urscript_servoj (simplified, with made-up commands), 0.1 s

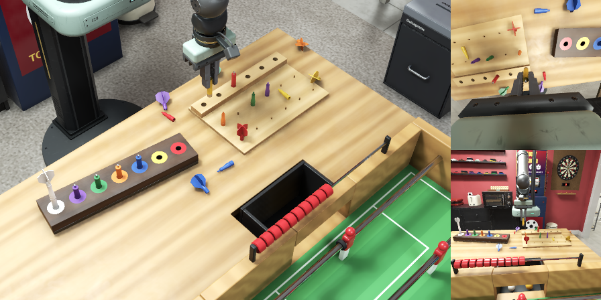R joints -1 34 -3 95 2 51 2, 588 -11 142, 0 0 -100, -9 -100 0, 10. Torso joints 517. Base. Camera 1377 -716 1130, -47 45 -76, 68 73 1
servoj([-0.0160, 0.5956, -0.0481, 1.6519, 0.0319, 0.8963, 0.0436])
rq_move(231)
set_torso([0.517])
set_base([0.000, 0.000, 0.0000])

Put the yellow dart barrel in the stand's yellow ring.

servoj([0.0894, 0.6320, -0.0602, 1.5956, 0.0426, 0.9162, -0.0498])
rq_move(254)
